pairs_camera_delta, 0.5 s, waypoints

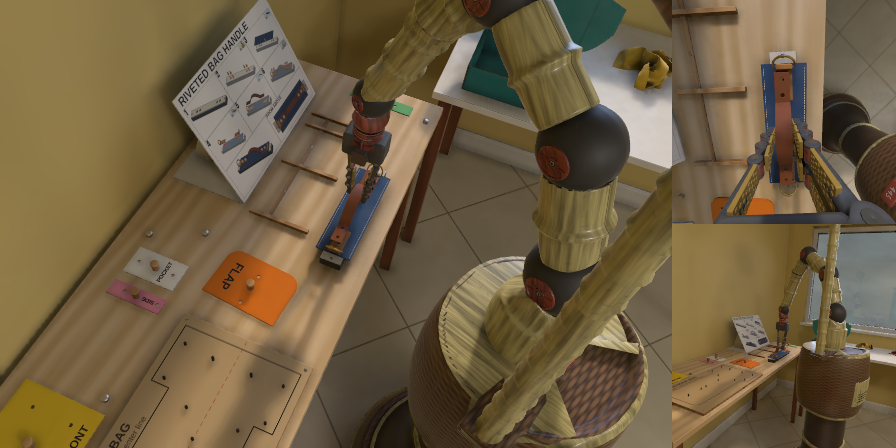R 52 -81 1395, -7 58 81, 92 35 -17, 25. Base. Camera 1172, 7 -58 -81

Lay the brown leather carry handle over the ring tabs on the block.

position x=+2 y=+9 z=+8 rotation rx=-0.1 ry=+0.2 rz=-0.2 grip=-10 | base forward=+0 left=+0 turn_left=+0.0
